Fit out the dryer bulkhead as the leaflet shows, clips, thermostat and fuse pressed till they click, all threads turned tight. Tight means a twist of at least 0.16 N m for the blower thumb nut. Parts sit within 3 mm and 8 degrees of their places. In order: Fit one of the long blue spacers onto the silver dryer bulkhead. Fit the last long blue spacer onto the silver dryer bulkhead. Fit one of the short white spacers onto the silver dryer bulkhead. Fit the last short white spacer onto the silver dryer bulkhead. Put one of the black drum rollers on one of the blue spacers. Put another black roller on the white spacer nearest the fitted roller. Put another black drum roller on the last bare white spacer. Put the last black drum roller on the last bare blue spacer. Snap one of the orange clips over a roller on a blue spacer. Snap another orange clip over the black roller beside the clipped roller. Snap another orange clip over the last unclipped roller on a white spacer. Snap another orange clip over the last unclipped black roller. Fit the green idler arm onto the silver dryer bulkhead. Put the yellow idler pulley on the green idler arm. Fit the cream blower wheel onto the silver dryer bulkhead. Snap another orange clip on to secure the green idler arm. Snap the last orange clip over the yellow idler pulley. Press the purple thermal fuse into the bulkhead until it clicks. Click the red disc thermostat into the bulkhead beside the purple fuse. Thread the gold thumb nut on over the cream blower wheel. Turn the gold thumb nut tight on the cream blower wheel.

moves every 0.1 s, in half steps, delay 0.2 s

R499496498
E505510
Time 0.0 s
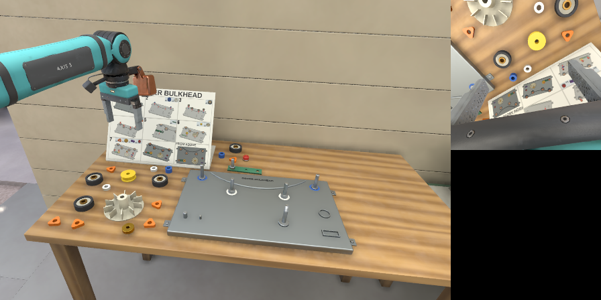C530 R422596448500600500410500544110

E517535
E531565
E540585
E538582
E527558
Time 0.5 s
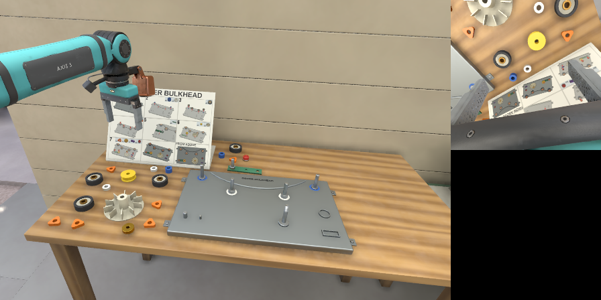C530 R422596448500600500410500544110

hold
hold
hold
hold
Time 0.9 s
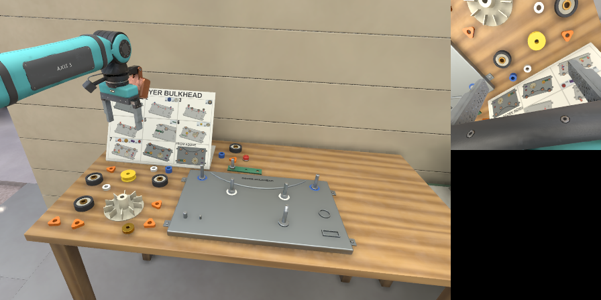C530 R422596448500600500410500544110

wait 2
R518498509500508500460
R539498521500516500460
R566498538500528500460
R583502548500536500460
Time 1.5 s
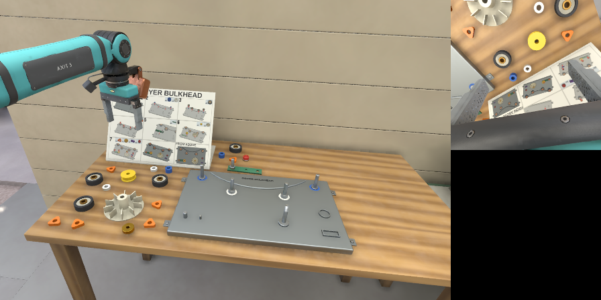C530 R423596449500600500411500546097

R589520552500542500471
R587542550500544500500
R572568540502544499500
R557588530501544499500
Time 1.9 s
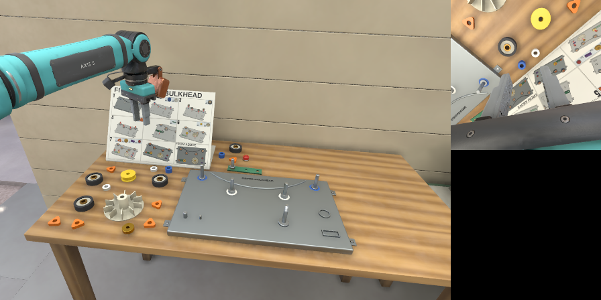C530 R438598457499600500424500564039

R539602520501542499500
R527608515500542500500
R517612510500542500500
R513612506500544500500
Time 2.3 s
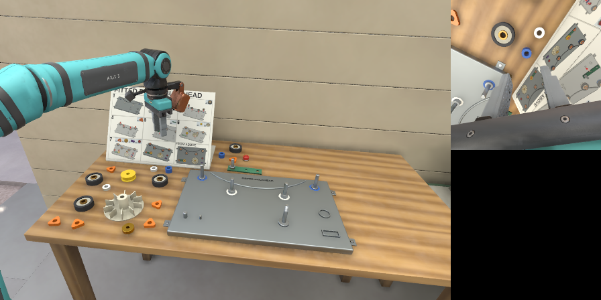C530 R448614463500600500443500582039

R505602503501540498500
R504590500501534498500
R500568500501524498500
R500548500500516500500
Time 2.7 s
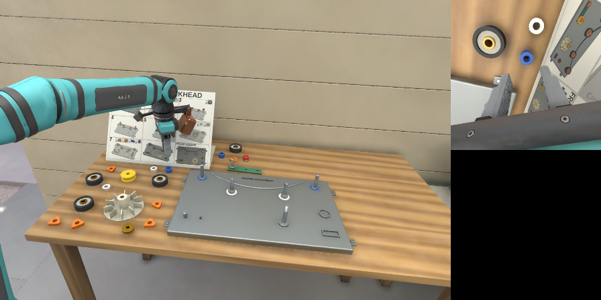C530 R450634464500600500467500594039

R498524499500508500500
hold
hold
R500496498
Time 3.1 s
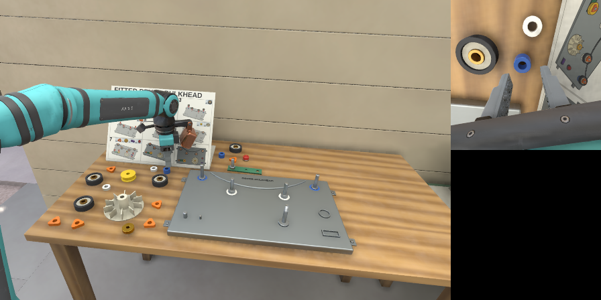C530 R450643465500600500476500597039

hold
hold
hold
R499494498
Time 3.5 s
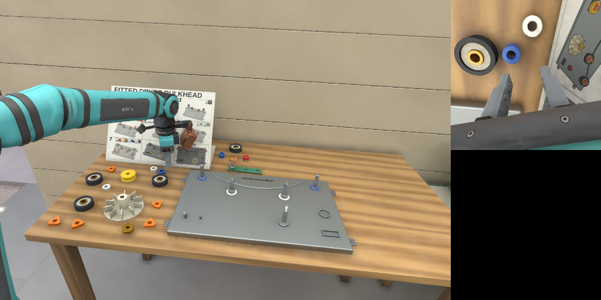C530 R450643465500600500476500597039

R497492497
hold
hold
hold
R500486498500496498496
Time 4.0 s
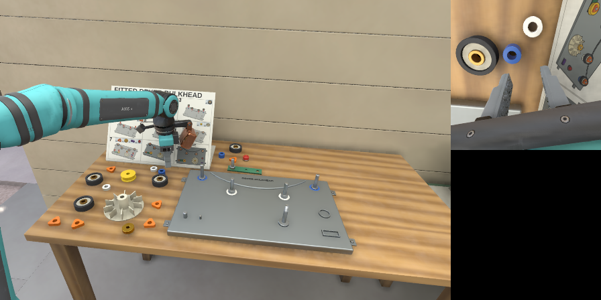C530 R450642464500600500476500597039

R500476498500490498500
R499470498501480496500
R495476495502468494500
R492484491502462494500
R490490488502458494500
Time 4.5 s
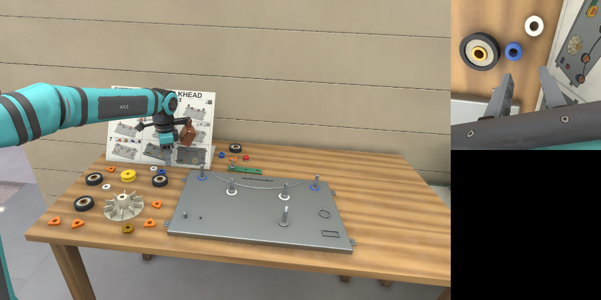C530 R450639464501600500468500595035

R489494486502458495500
R487496486504458493500
R486498484506460494500
R486498488506460495500
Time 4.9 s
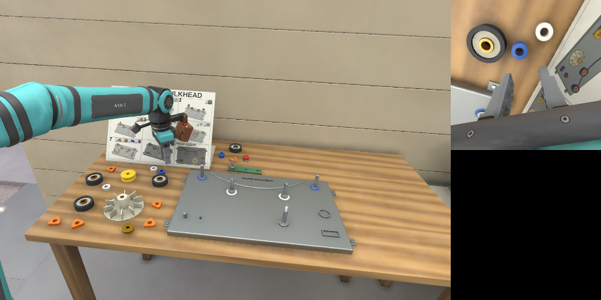C530 R448638462505600502445501584035

R487502487505458497500
R488504489504458496500
R490510490504458496500
R491512492505460496500
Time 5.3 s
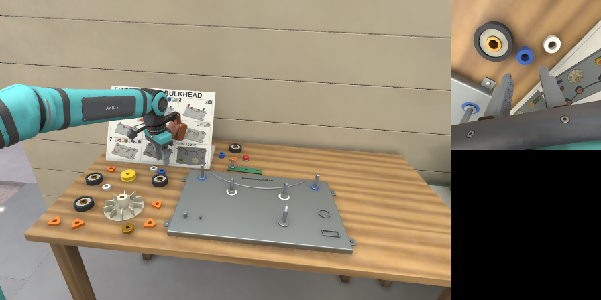C530 R446638460507600507426500567035

R494514495505466496500
R495514496503474498500
R498510497
R499502498503494501500
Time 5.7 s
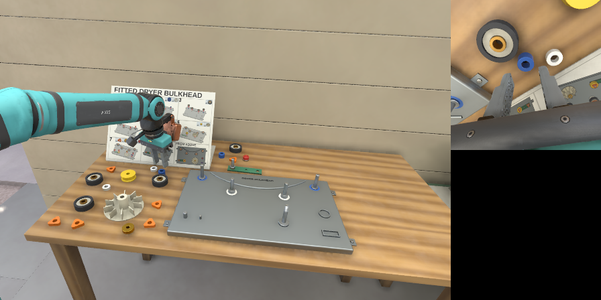C530 R445641459507599511412501548035

hold
hold
hold
R499514498
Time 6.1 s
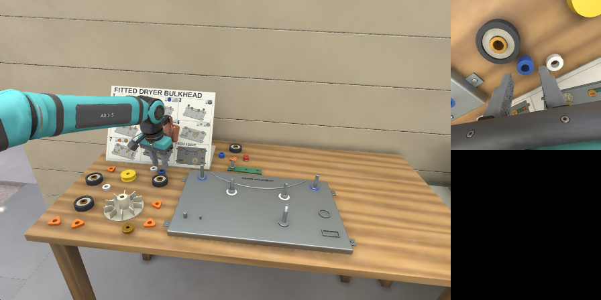C530 R445642459506599513410500544035

R499530498
R499544498
R500540500
R499526498
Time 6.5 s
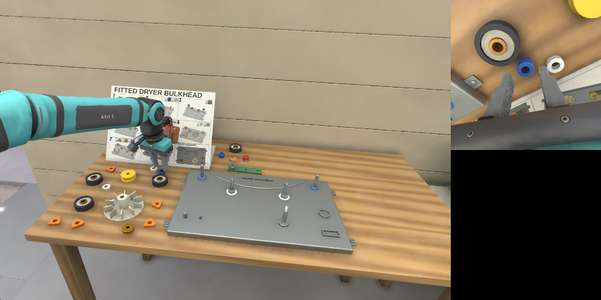C530 R445646459506599513410500544035

R499512498
R499502498
hold
R499496498500500500464
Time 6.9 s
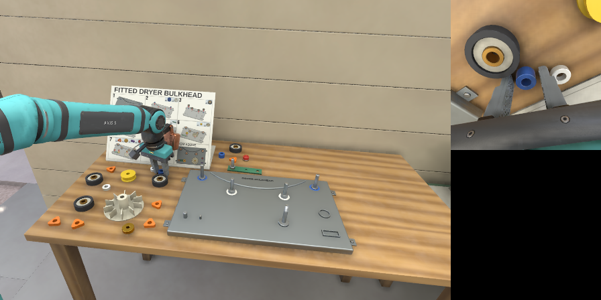C530 R445651459506599513410500544035

R499496498
hold
hold
R499494498
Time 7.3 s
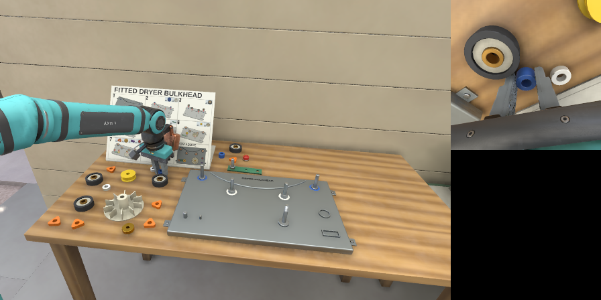C530 R445651459506599513410500544025

R499476498
R501454497
R507422496
R517400494
R538392490
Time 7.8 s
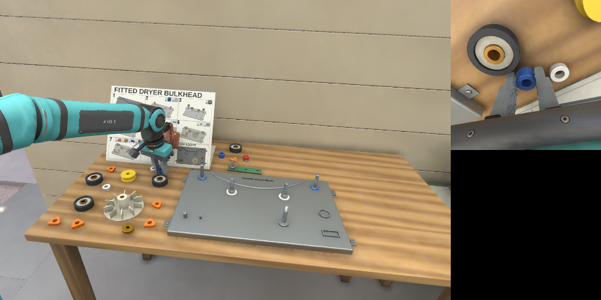C530 R445646459506599513410500544025

R559400484
R587428477
R607456472
R616482469499500498500
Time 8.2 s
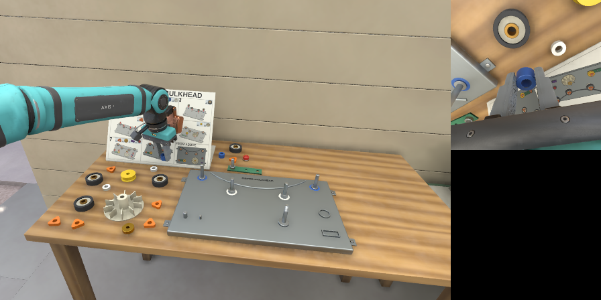C530 R452629458506599513410500544025

R616494469
R604500471
R588506475
R563510483
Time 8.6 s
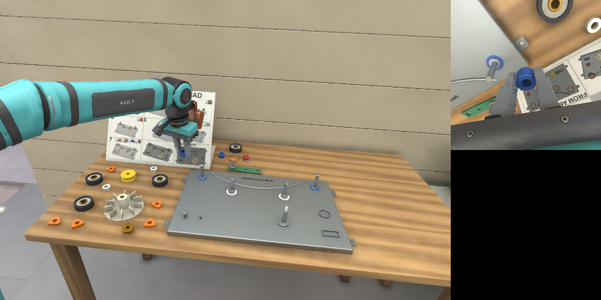C530 R472625452506599513410500544025

R539512488
R517510494
hold
hold
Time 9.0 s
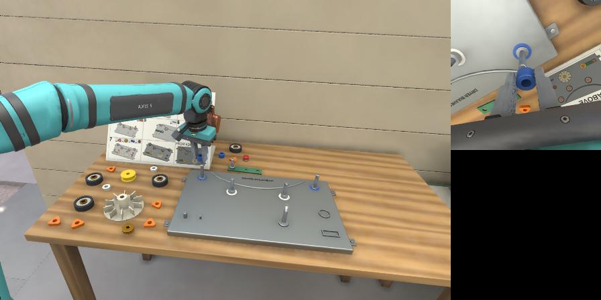C530 R483628450506599512410500544025

hold
R497506499
R497516499500498500500
R497522499500484500500
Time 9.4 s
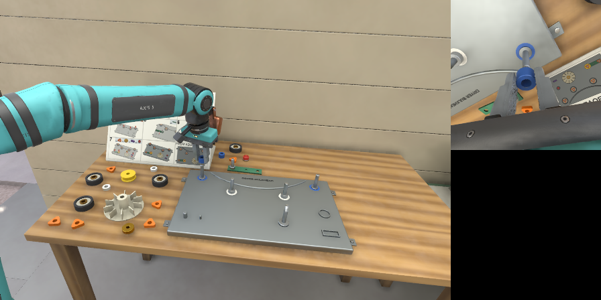C530 R484628449506599512410500544025

R497516499500470500500
R497512499500458500500
R497512499500458500500
R499528498500470500500
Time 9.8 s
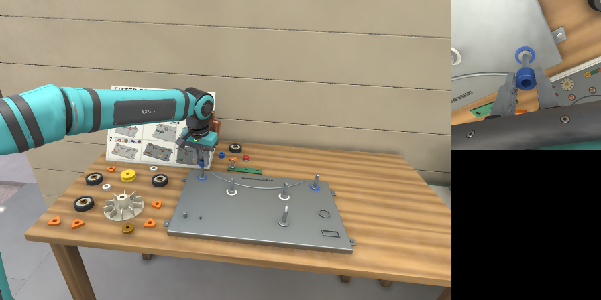C530 R483632450505599513405500530025

R498542499
R498554498
R498554498
R498540498
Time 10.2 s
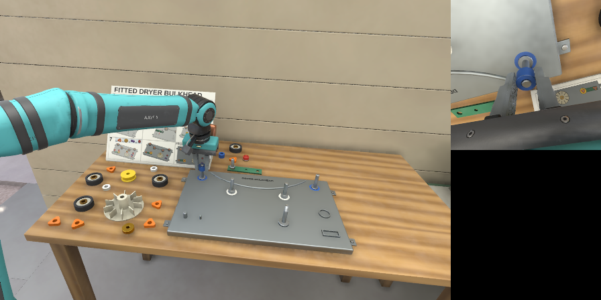C530 R483639450503599514402500518025

R500522498
hold
hold
hold
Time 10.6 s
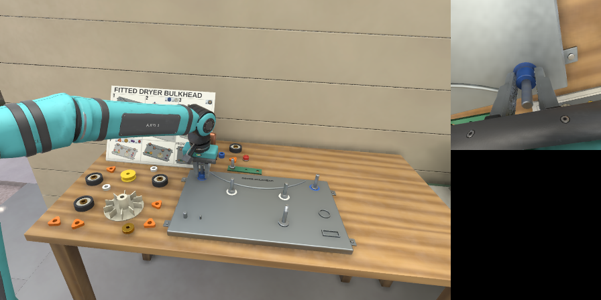C530 R483645449503599514402500518025

R498500500500500500512
hold
hold
R500496498
R500486498500502500500
